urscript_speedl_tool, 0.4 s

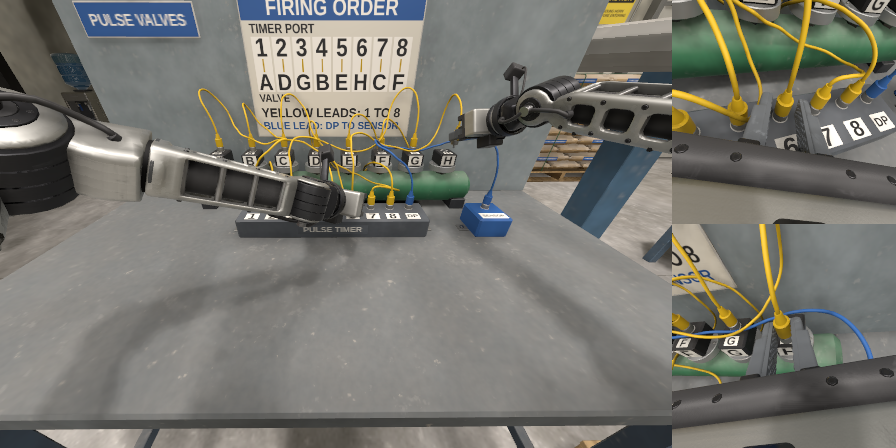R 298 129 603, -16 43 89, 98 0 18, 16. L 35 252 502, 38 42 83, 91 0 -42, 26. Base. Head 0 32. Camera 327, 0 54 84, 100 0 0

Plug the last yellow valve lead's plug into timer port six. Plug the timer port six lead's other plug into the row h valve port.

speedl(in_tool([0.000, 0.011, 0.074, 0.00, 0.00, 0.00]), a=5) # right
rq_move(255) # right
speedl(in_tool([0.000, 0.000, 0.000, 0.00, 0.00, 0.00]), a=5) # left
rq_move(194) # left
set_base([0.000, 0.000, 0.000])
set_head([0.00, 0.00])
